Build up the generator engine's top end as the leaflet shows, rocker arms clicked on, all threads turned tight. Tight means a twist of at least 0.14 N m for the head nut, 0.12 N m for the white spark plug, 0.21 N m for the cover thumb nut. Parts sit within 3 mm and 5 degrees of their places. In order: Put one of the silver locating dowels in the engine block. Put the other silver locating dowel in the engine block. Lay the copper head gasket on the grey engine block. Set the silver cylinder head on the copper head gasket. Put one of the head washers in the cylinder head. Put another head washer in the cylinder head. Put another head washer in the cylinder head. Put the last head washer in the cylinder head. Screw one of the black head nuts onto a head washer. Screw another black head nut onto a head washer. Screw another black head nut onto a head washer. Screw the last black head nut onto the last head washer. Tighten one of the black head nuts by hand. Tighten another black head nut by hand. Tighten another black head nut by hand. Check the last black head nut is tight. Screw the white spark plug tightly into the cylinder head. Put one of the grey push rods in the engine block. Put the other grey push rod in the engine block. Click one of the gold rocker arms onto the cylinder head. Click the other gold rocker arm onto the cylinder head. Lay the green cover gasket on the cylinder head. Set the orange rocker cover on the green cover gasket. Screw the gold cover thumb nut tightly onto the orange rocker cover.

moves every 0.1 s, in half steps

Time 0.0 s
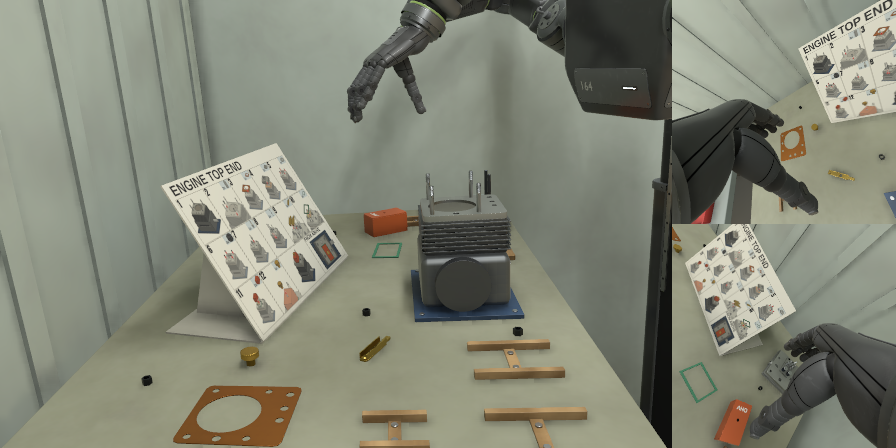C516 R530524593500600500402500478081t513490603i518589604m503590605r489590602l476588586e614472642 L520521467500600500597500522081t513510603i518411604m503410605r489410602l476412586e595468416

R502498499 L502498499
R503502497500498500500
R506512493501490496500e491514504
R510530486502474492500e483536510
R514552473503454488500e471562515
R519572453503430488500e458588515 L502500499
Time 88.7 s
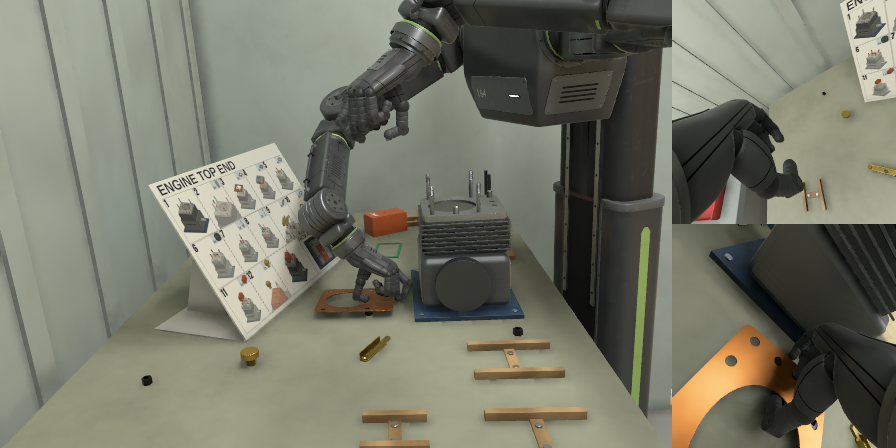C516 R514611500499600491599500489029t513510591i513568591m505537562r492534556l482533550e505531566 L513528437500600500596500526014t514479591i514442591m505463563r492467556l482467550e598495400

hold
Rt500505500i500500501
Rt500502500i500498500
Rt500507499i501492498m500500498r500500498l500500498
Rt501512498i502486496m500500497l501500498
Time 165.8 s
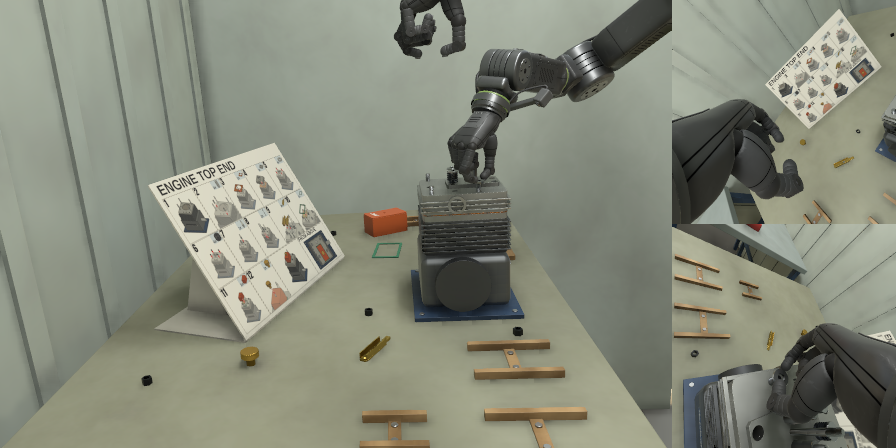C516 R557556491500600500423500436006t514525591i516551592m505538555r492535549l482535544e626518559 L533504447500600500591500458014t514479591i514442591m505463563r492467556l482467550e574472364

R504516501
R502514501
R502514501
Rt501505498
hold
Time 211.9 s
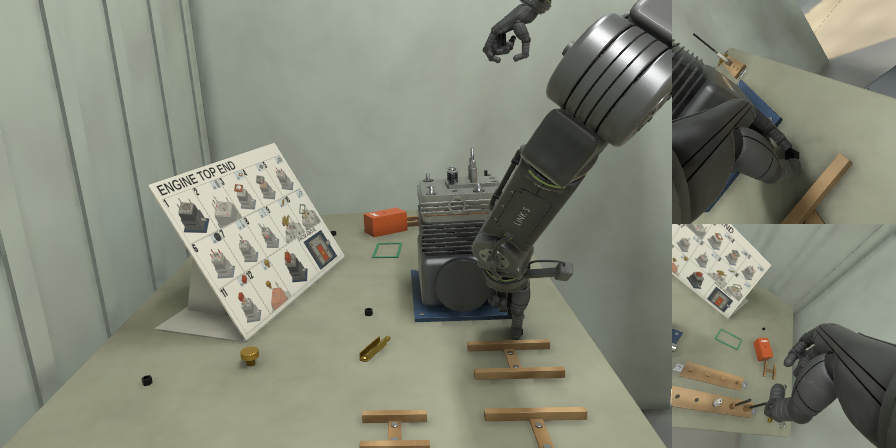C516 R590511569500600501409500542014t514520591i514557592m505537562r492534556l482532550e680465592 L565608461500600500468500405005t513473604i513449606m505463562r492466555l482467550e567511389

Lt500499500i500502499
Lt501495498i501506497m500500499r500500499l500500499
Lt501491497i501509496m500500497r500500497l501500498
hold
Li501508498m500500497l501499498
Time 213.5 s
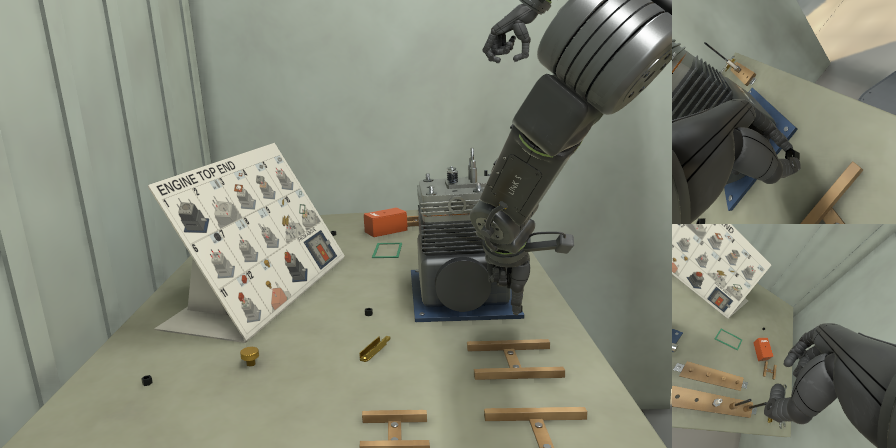C516 R590511569500600500409500542014t514520591i514557592m505537562r492534556l482532550e680465592 L565598461500600500468500405003t513472604i513451605m506462553r492466548l482466544e564501386

L502348499
L502342499r499499499l500499499
L502340499e511422451
L504342499
L510350503501508498500
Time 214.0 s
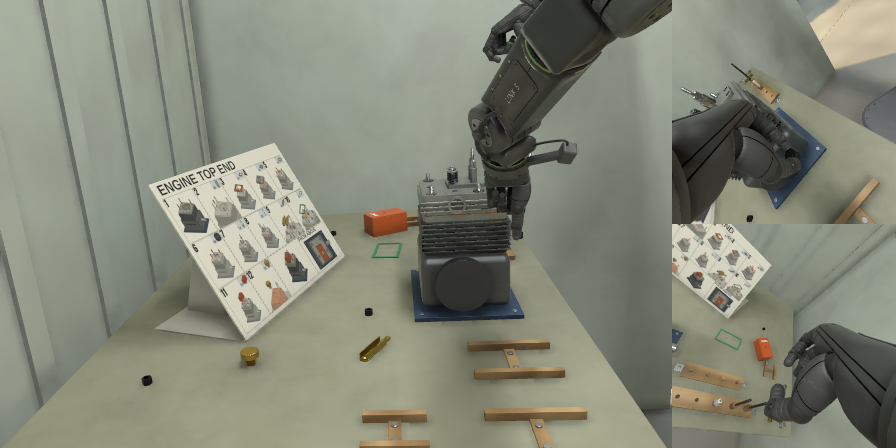C516 R590511569500600500409500542014t514520591i514557592m505537562r492534556l482532550e680465592 L565565461499600500468500405003t513472604i513451605m506462552r491465547l482465543e565485375

L519362507501518498500
L531388515500534500500
L542418520500548500500
L553450525500560500500
L560474529499568498500
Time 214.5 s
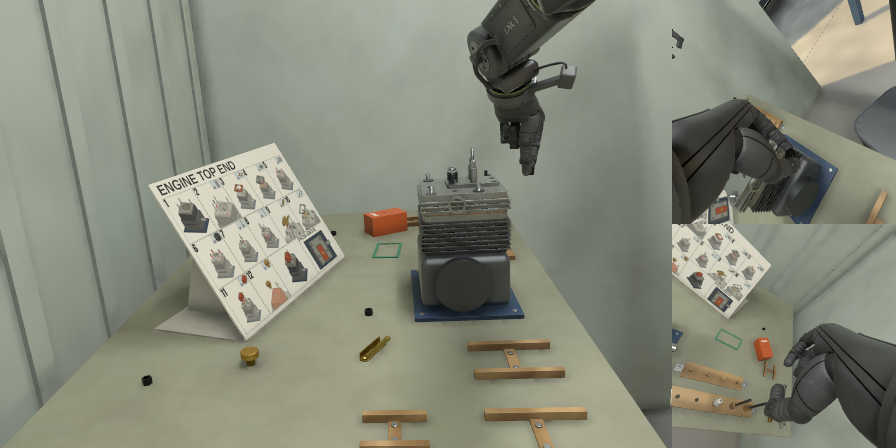C516 R590511569500600501409500542014t514520591i514557592m505537562r492534556l482532550e680465592 L570544464499600500447500415003t513472604i513451605m506462552r491465547l482465542e565478375

L566490533499572498500e454504576
L568496533501574498500e453504587
L568498533500574500500
L568498533500574500500
L566498533500574500500
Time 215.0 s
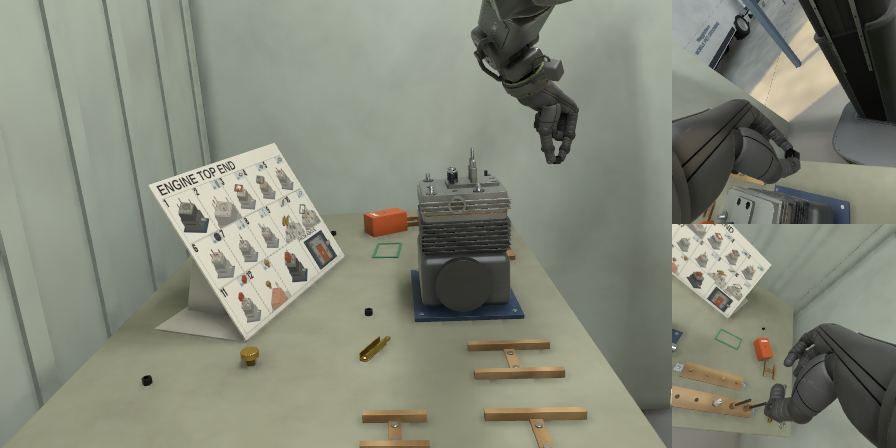C516 R590511569500600501409500542014t514520591i514557592m505537562r492534556l482532550e680465592 L582543470500600500415500447003t513472604i513451605m506462552r491465547l482465542e556479391

L566500533501574498500
L566500533501574498500
L566500533501574498500e480510617
L562498532500570500500e486504617
L557498528500562500500e491492607
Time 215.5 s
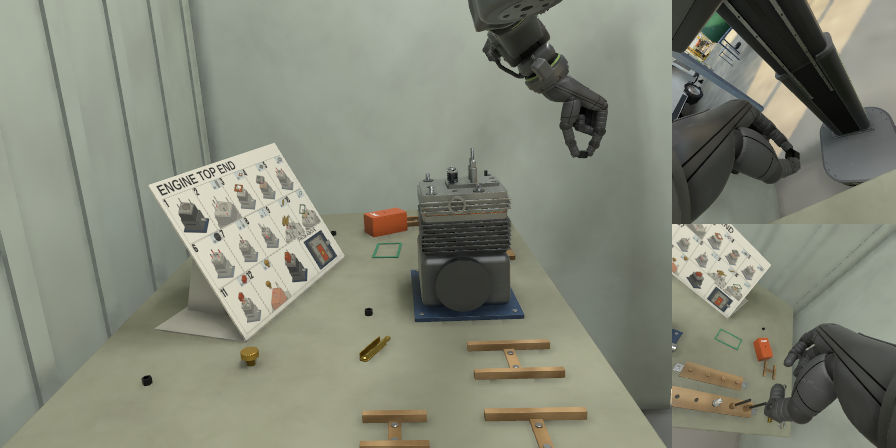C516 R590511569500600501409500542014t514520591i514557592m505537562r492534556l482532550e680465592 L596543478500600500400500500003t513472604i513451605m506462552r491465547l482465542e550482413

L546498521502548501500e498486591
L534498514502536501500e500480568
L521498506
L510500501500510500500
hold
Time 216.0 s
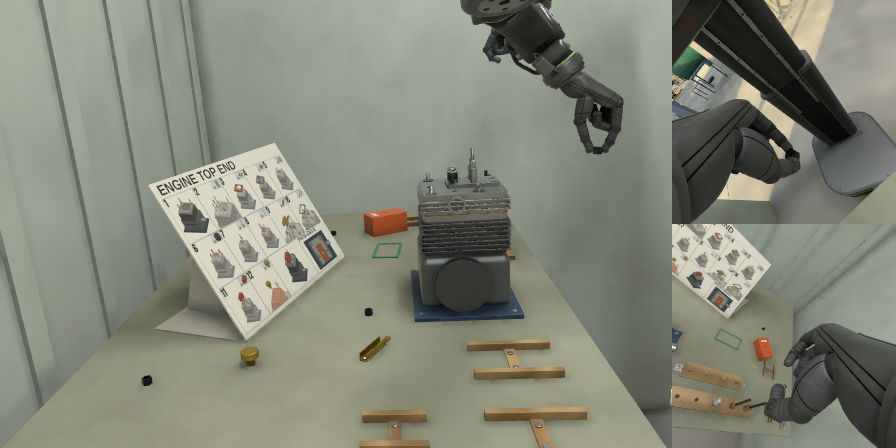C516 R590511569500600500409500542014t514520591i514557592m505537562r492534556l482532550e680465592 L602542481500600500403500524003t513472604i513451605m506462552r491465547l482465542e550479425

hold
hold
hold
B505505494
B514513483
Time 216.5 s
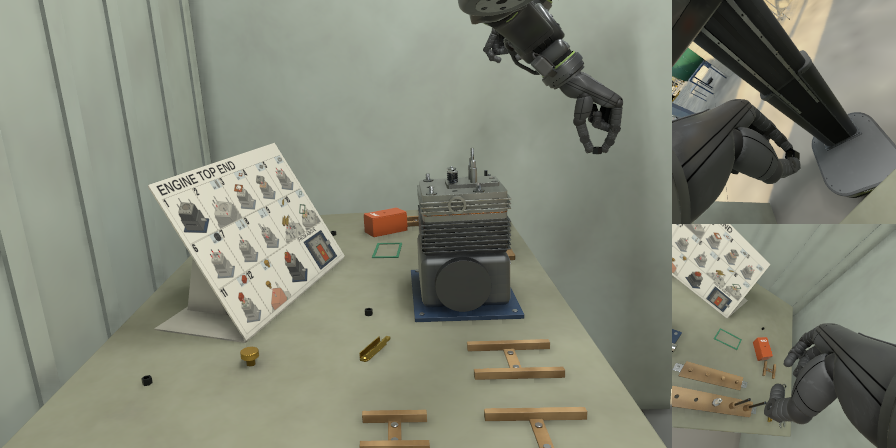C516 R590511569500600500410500543014t514520591i514557592m505537562r492534556l482532550e679465592 L602542482500600500403500526003t513472604i513451605m506462552r491465547l482465542e549479426

R495498495500500500500 B525522471
R489500495 B534530461
B541536453
B545539448
B547540445
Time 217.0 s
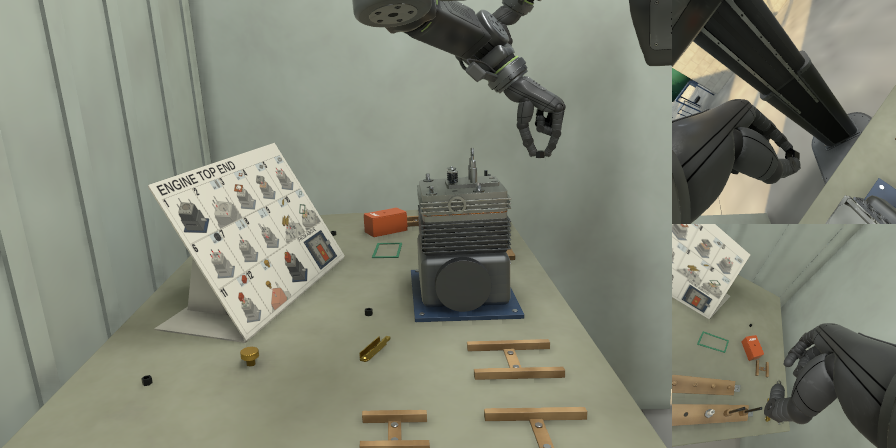C516 R581511573500600500418500557014t514520591i514557592m505537562r492534556l482532550e674464582 L578543485500600500409500541003t513472604i513451605m506462552r491465547l482465542e521479437

B547540446
B544537449
B538533456
B530526465
B521519475
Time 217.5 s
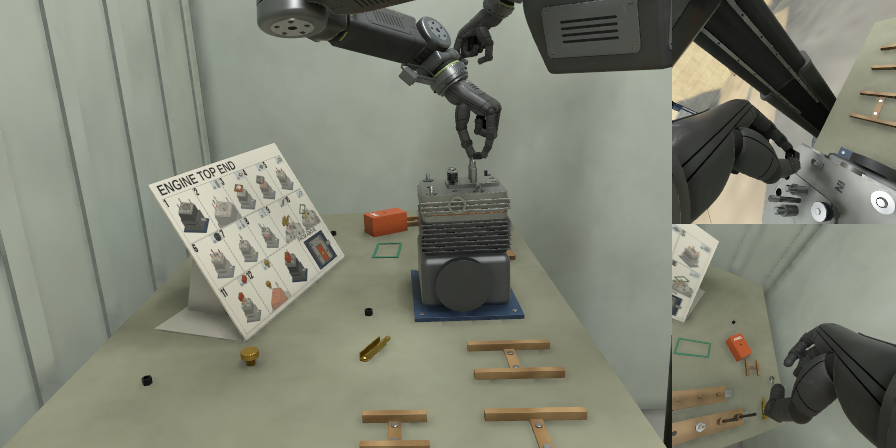C516 R574511579500600500428500569014t514520591i514557592m505537562r492534556l482532550e668465571 L558543492500600500417500555003t513472604i513451605m506462552r491465547l482465542e491479457

B511510487
hold
hold
hold
hold
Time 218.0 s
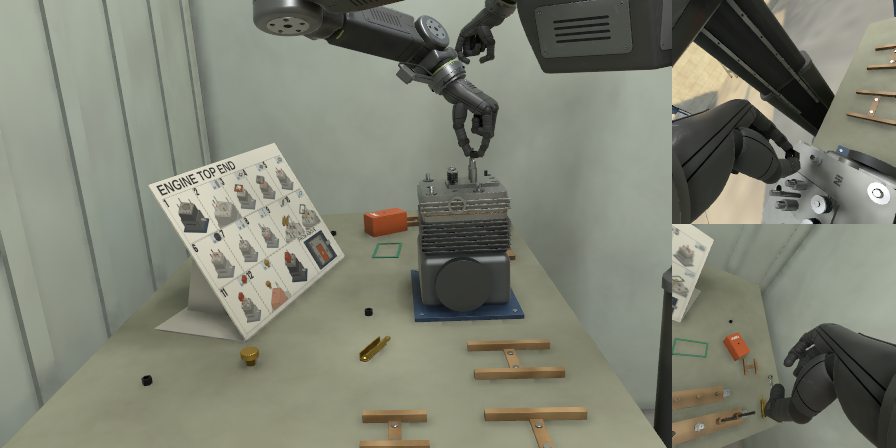C516 R576511579500600500429499571014t514520591i514557592m505537562r492534556l482532550e668465570 L557542493500600500418500557003t513472604i513451605m506462552r491465547l482465542e487479459

hold
hold
hold
Lt502491497r500499500
hold
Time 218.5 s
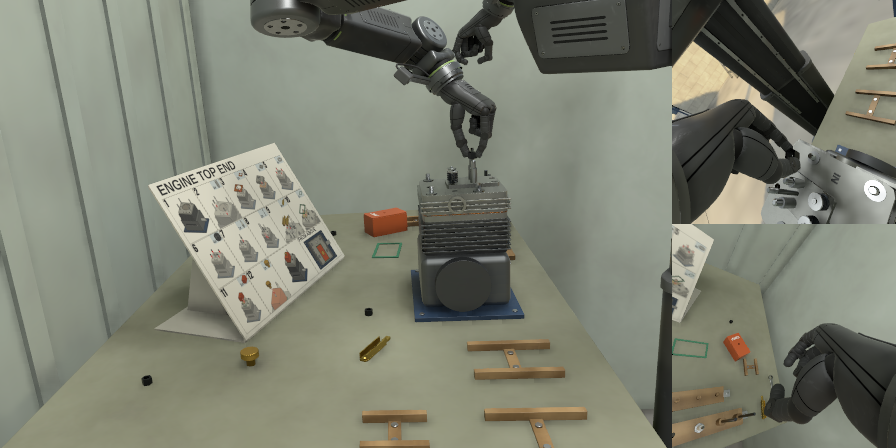C516 R575511579500600500429500571014t514520591i514557592m505537562r492534556l482532550e667465570 L556542493500600500418500557003t513472604i513451605m506462552r491465547l482465542e487479459

hold
hold
L499502496
L504508493
L509518490
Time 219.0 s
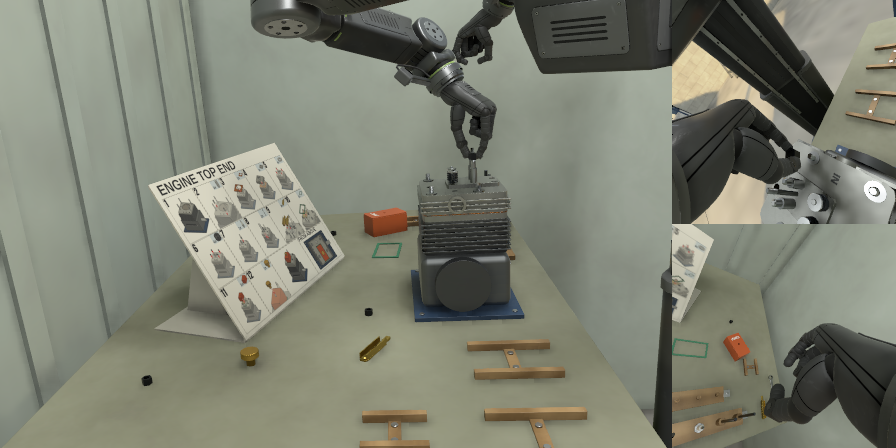C516 R575511580500600500429500571014t514520591i514557592m505537562r492534556l482532550e667465570 L556543493500600500418500557003t514472604i513451606m506462552r491464547l482465542e487479459

L512524487
L512526487
L508520488
hold
hold
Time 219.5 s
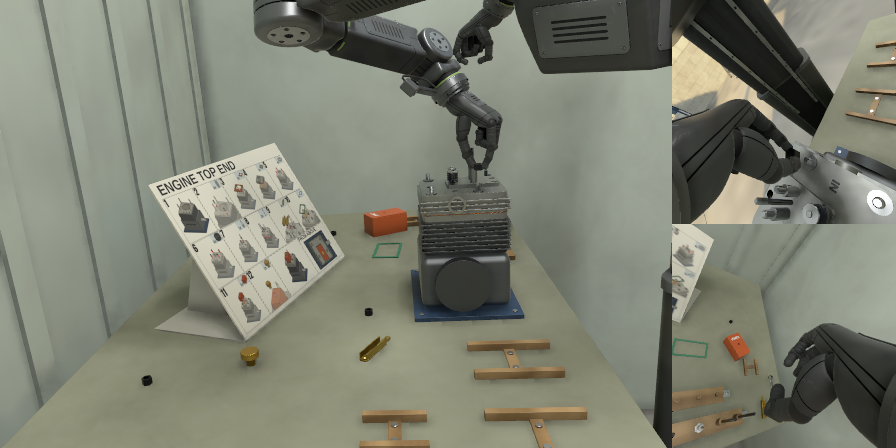C516 R575511580500600500429500571014t514520591i514557592m505537562r492534556l482532550e667465570 L558547491500600500418500557003t514472604i513451606m506462552r491464547l482465542e488482460

Lt500492498
hold
hold
L499508496
L499518496
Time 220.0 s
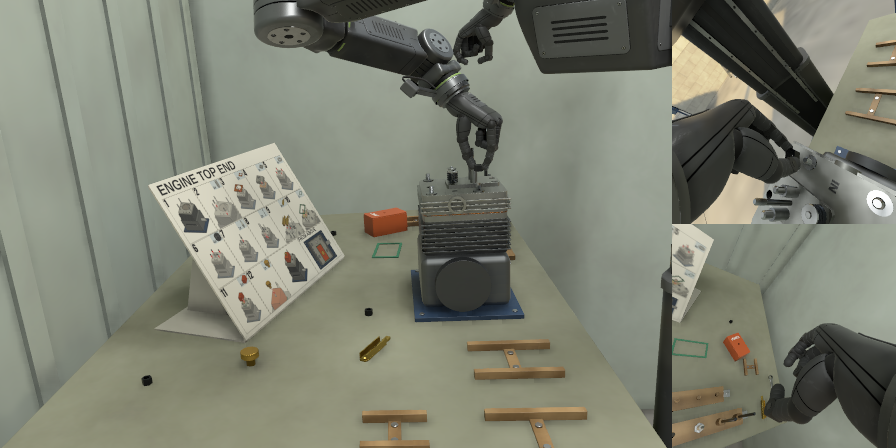C516 R575511580500600500429500571014t514520591i514557592m505537562r492534556l482532550e667465570 L558548491500600500418500557003t513472604i513451606m506462552r491464547l482465542e488482460

L499526496500502500500
L499526496
L499524496
L499520496
L501518496
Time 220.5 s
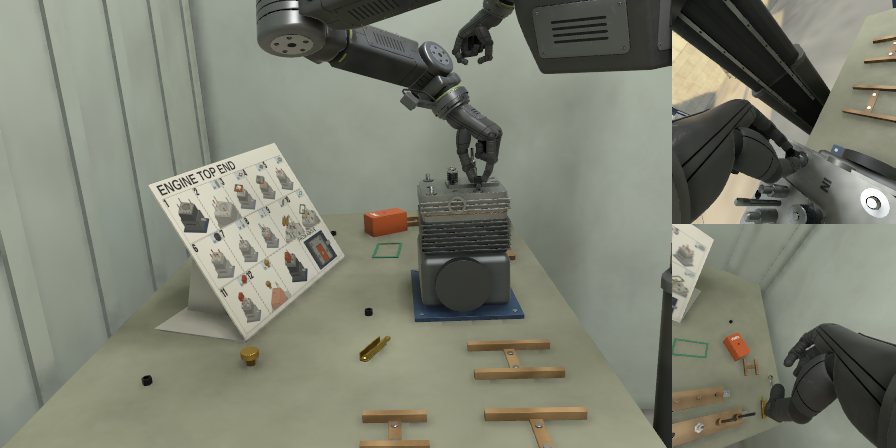C516 R575511580500600500429500571014t514520591i514557592m505537562r492534556l482532550e667465570 L558553491500600500418500558003t513472604i513451606m506462552r491464547l482465542e488485460

L501516496
hold
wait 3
Lt500493498i501506498
Lt500498499i500502499
Lt500501500i500499500
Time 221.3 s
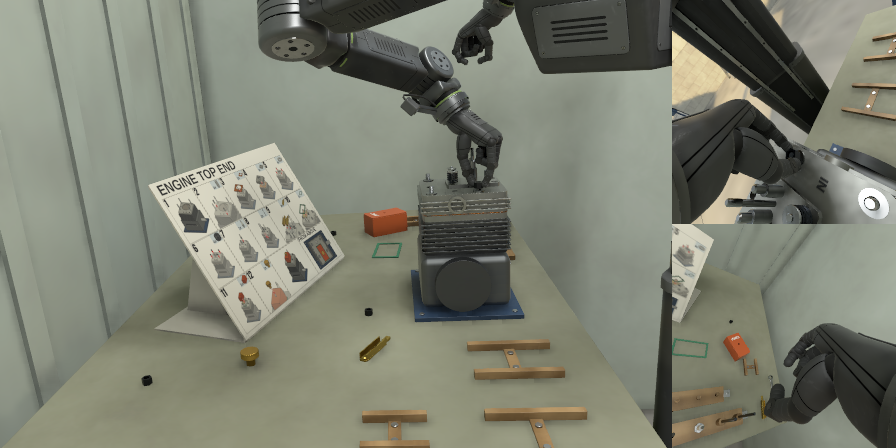C516 R575511580500600500429500571014t514520591i514557592m505537562r492534556l482532550e667465570 L558555491500600500418500558005t513474604i513451605m506462552r491464547l482465542e489487460

Lt500501500i500498500
Lt500501500
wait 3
L489504501
L481508503
L470508496t500499500i499499500m500500501r500500501l500500501e490494483
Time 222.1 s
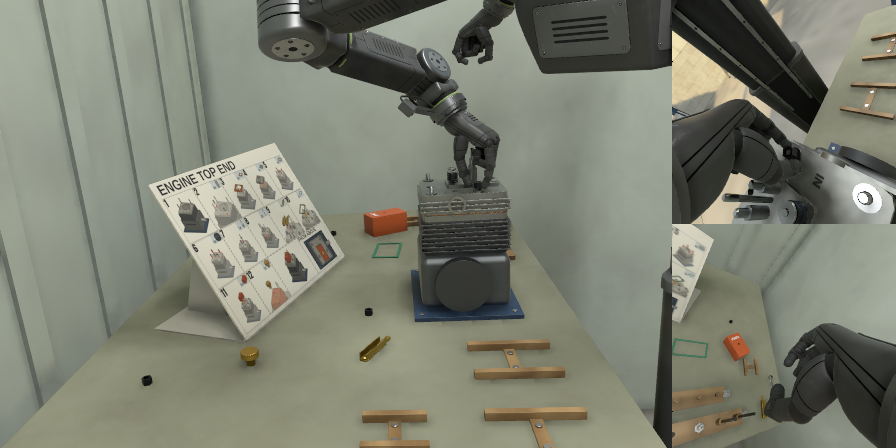C516 R575511580500600500429500571014t514520591i514557592m505537562r492534556l482532550e667465570 L556555491500600500418500558009t513475604i513446606m506462552r491464547l482465542e489487459

L470504481
L492502469
L519500462t500499500i501506499
L534500482m500500502r500501501l500500501
L535498508i500501500m500503504r500502503l501502504
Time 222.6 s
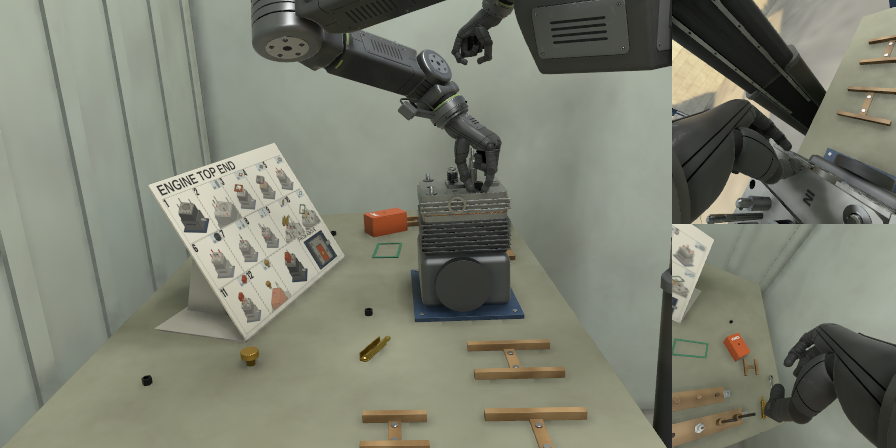C516 R574511579500600500429500571014t514520591i514557592m505537562r492534556l482532550e667465570 L557556487500600500418500558006t513474604i513448605m506462554r491465548l481465544e487486457

L534498526m500501503r500501502l501501503
L530500533i500499500m500502504r500500502
L508500540t493498500m500500502r500500502l500500501e515500529
L483500539t491494499l500500501e505496512
L471498515t493493498m500500502r500500502l500500501e493492490
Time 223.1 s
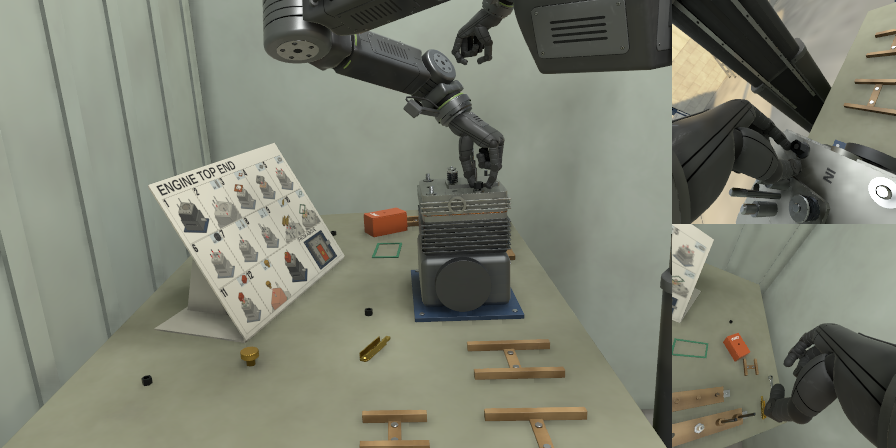C516 R575511580500600500429500571014t514520591i514557592m505537562r492534556l482532550e667465570 L558556494500600500418500558006t512474605i513447606m506464558r491466552l482466547e490487463

L468498487t499498499l500500501e485492473
L465498468t501500500r500500502l500500501e480494461
L468500460m500500502l500500501e478490459
L490500456i501507499
L518500457t501501500i501509498m499499501r500500501
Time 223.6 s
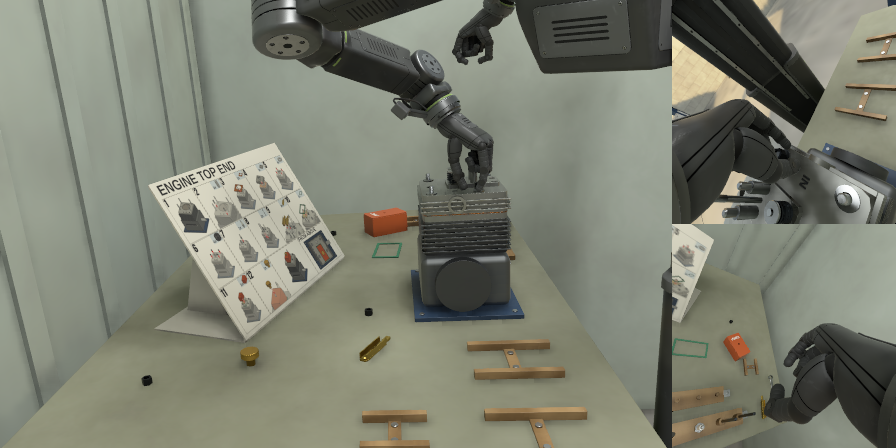C516 R575511579500600500429500571014t514520591i514557592m505537562r492534556l482532550e667465570 L554556488500600500418500558005t512473604i513447606m506464561r491466554l481466549e487486456

L534500481i500504499m499499501l501501501
L537500508i500500499
L534498526i500499500r500500501
L530498533t499500500l500500501
L506500539t494499500i500499501
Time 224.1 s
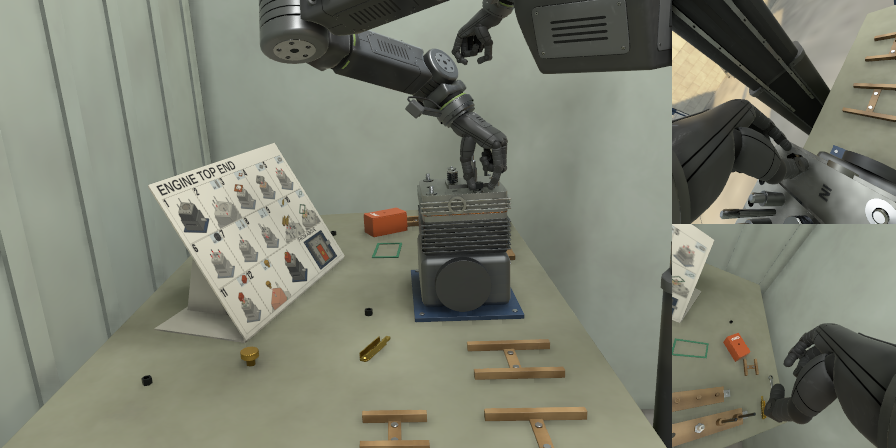C516 R574511579500600500429500571014t514520591i514557592m505537562r492534556l482532550e667465570 L559556490500600500418500558011t520479605i513449605m505463562r492466555l482467550e489487461

L483500539t490496499
L470500517t492493498
L468498487t499498500e485492473
L467500468e481488466
L470500460
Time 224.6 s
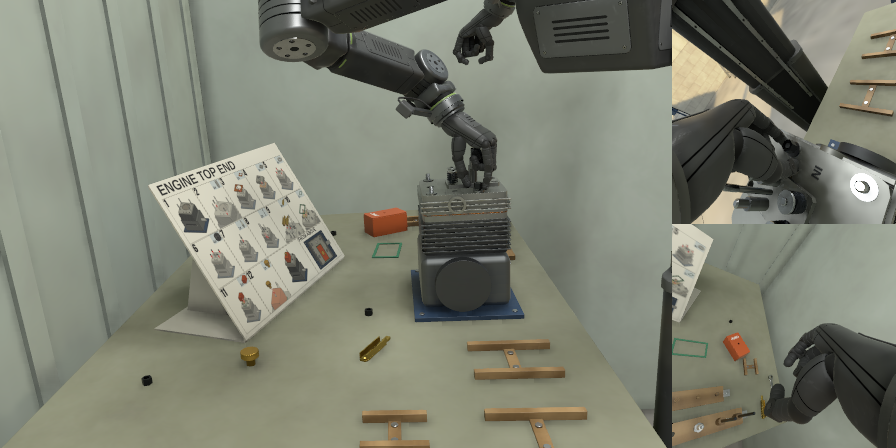C516 R575511580500600500429500571014t514520591i514557592m505537562r492534556l482532550e667465570 L555556492500600500418500558008t511473605i512441607m505463562r492466556l482467550e489487460

L490500456i501507498
L518500459t501500500i501508498
L534500481
L537498508i499500500
L534498526
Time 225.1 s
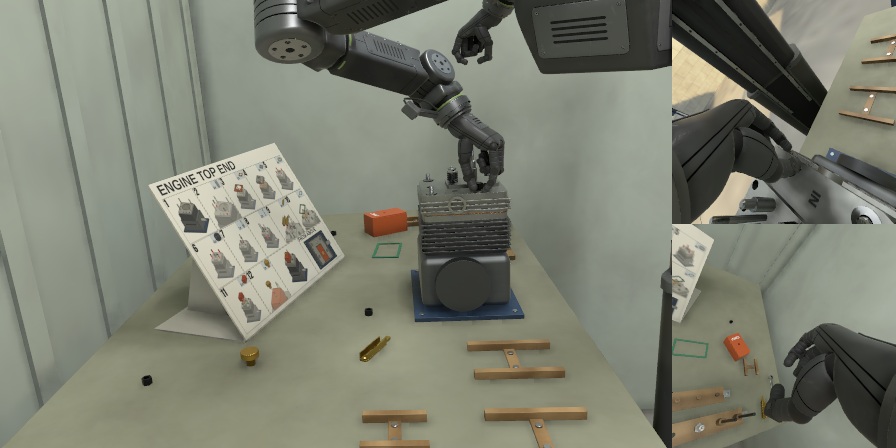C516 R575511579500600500429500571014t514520591i514557592m505537562r492534556l482532550e667465570 L558556488500600500418500558005t516474605i513449605m505463562r492466556l482467550e488487458

L530498533i500499501
L506500539t493499499e515500529
L483500539t490496499e503492511
L470498517t492493498
L468498489t499498500
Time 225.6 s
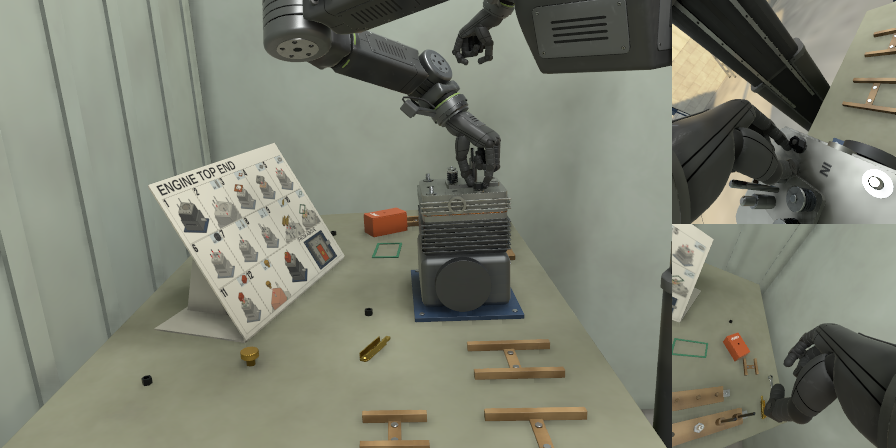C516 R575511580500600500429500571014t514520591i514557592m505537562r492534556l482532550e667465570 L558556494500600500418500558005t511474604i513448606m505463562r492466556l482467550e490487462

L467498468
L468500460t502501500i500501499
L490500454i501506498
L518500457i501508498
L534500481
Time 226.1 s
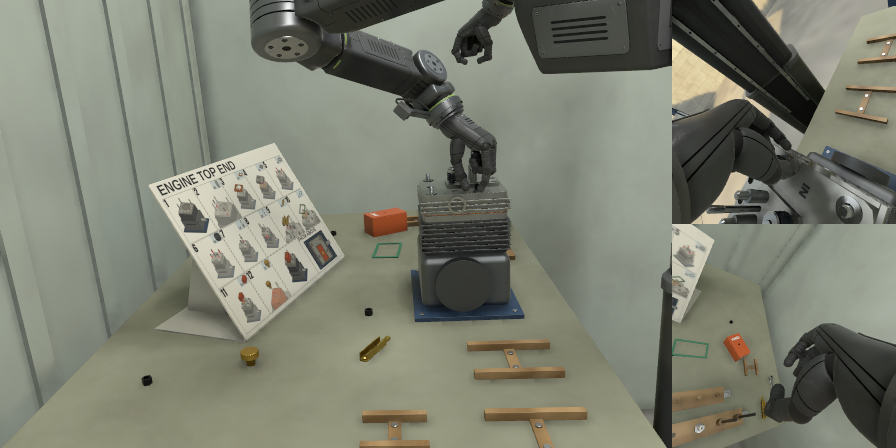C516 R574511579500600500429500571014t514520591i514557592m505537562r492534556l482532550e667465570 L555556487500600500418500558005t512473604i513449605m505463562r492466556l482467550e487487456

L537500508i500501500
L534498528i500499500
L530498533
L506500539t494499500e515500529
L483500539t490495499e506496514
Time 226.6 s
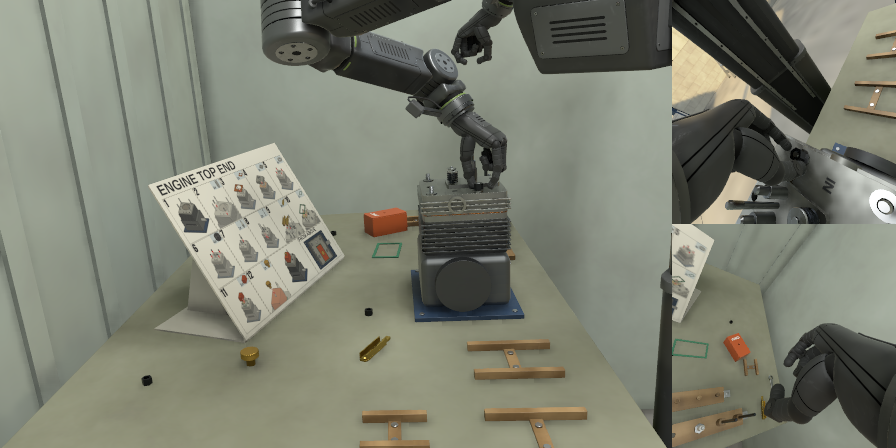C516 R574511579500600500429500571014t514520591i514557592m505537562r492534556l482532550e667465570 L559556492500600500418500558008t514477605i513448605m505463562r492466556l482467550e490488462

L470500517t493493499e494492492
L468498487t499498500
L467498468t501500500
L468500460t502501500
L490500456i501506499
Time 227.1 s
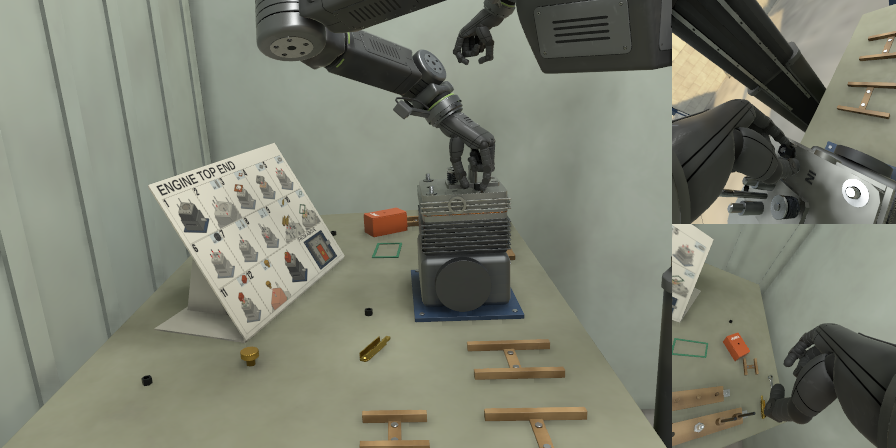C516 R575511580500600500429500571014t514520591i514557592m505537562r492534556l482532550e667465570 L554556490500600500418500557007t512473604i513443606m505463562r492466556l482467550e488487458

L518500459i501508499
L534500481
L537498508i500501500
L534498526e520502541
L530498533i499499500
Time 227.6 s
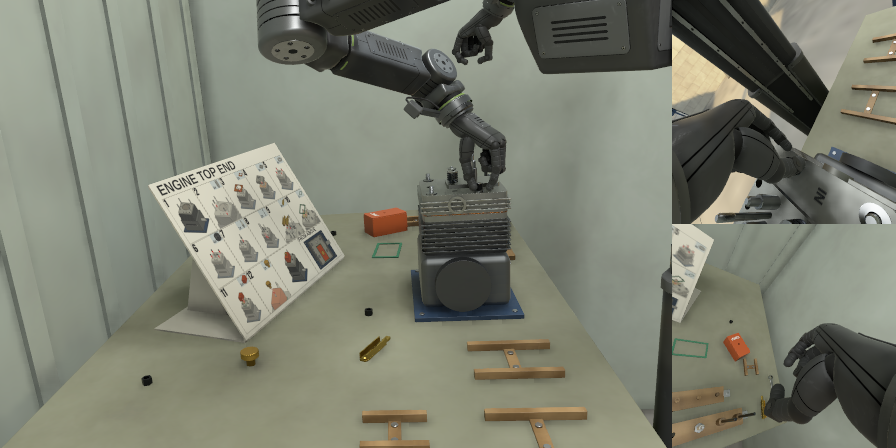C516 R575511579500600500429500571014t514520591i514557592m505537562r492534556l482532550e667465570 L559556489500600500418500558007t520476605i513449605m505464562r492466556l482467550e489488459

L506500539t494499500
L484500541t490495499i500499500
L477500531t493493498
Lt499498499
Lt500501500
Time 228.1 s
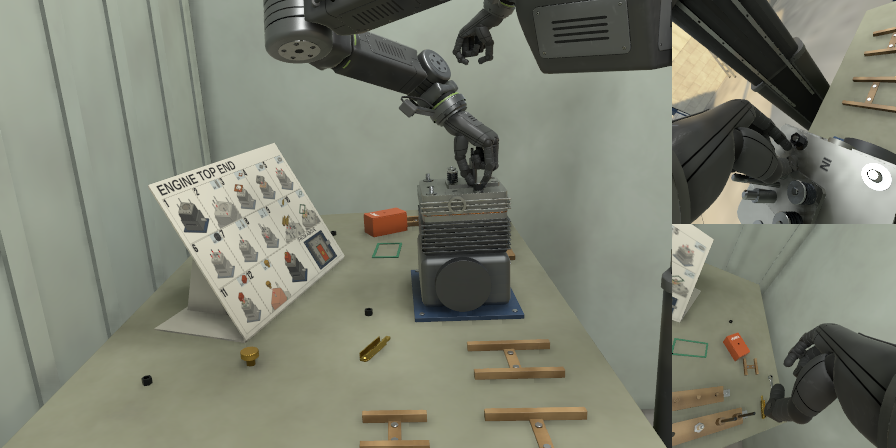C516 R575511580500600500429500571014t514520591i514557592m505537562r492534556l482532550e667465570 L557556495500600500418500558001t513470603i513448605m505463562r492466556l482467550e490488463

Lt500504501
Lt499505501
Lt499505502
L499500496t498506502r500501500
L492500483
L485500471t498506501
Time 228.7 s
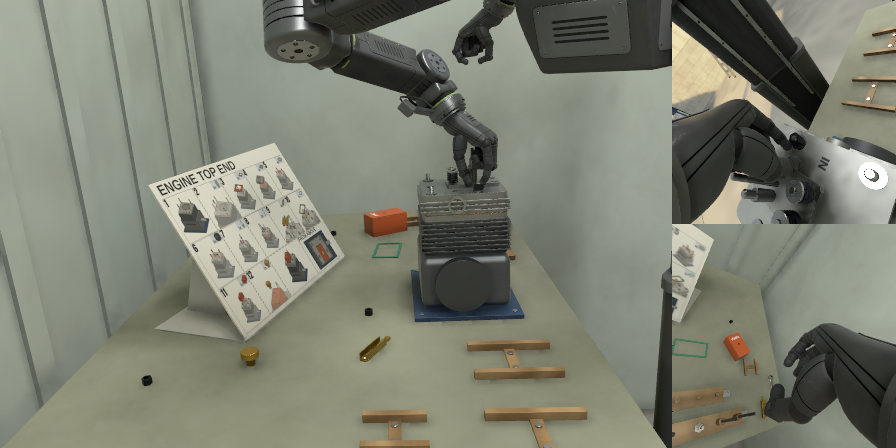C516 R575511580500600500429500571014t514520591i514557592m505537562r492534556l482532550e667465570 L557556495500600500418500558004t513473605i513448605m505463562r492466556l482467550e490488462

L475500462t498505501
L471500455t499500500
L490500447t501498499i501505499e485492471
L517500455t501497499i501509499
L534500481
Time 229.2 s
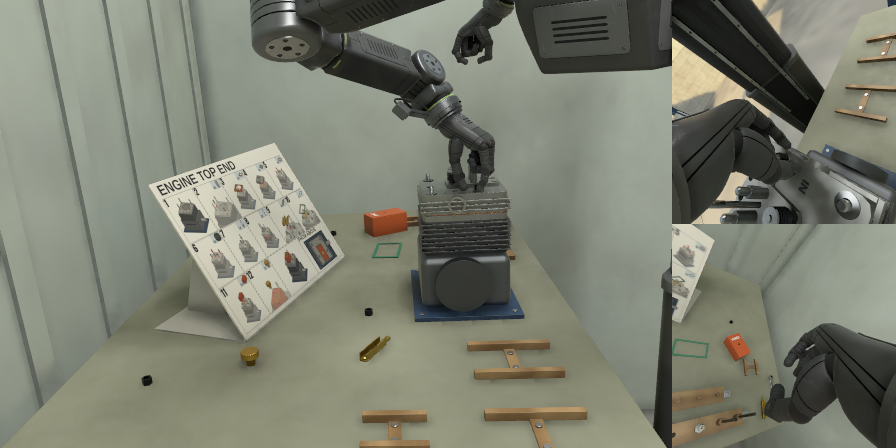C516 R574511579500600501429500571014t514520591i514557592m505537562r492534556l482532550e667465570 L554556487500600500418500557006t512474605i513447605m505464562r492467556l482467550e487487456

L537500510i500501500
L536498529
L530498533i500499500
L506498537
L481500538t490495499
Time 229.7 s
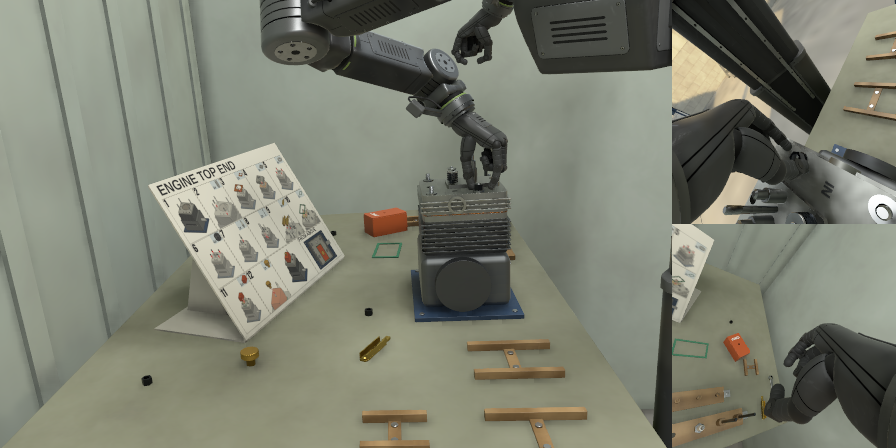C516 R574511579500600500429500571014t514520591i514557592m505537562r492534556l482532550e667465570 L560556491500600500418500558010t517479605i513448605m505463562r492467556l482467550e490488462

L470500517t492493498
L468500487t498498500e486492475
L467500468t501500500e481488466
L468500460
L490500456i501507499
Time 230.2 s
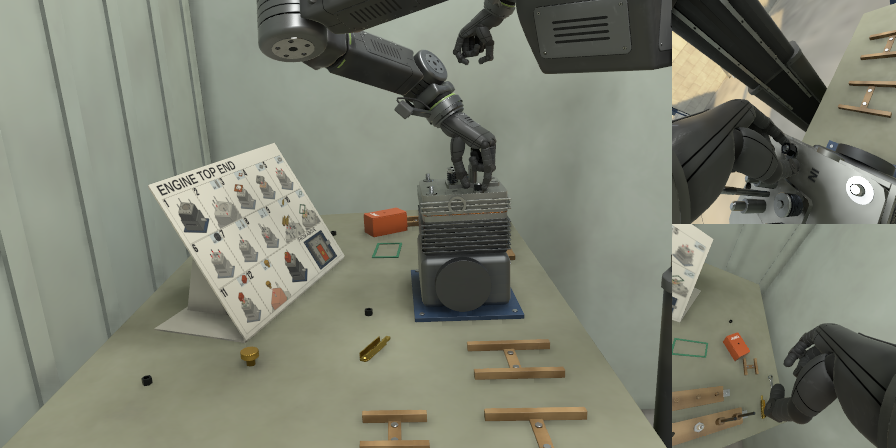C516 R575511580500600500429500571014t514520591i514557592m505537562r492534556l482532550e667465570 L555556491500600500418500558008t512473604i512441607m505463562r492467556l482467550e488487458

L518500459i501509498
L534498481i500503499
L537498508
L534498526i500498500
L530500533
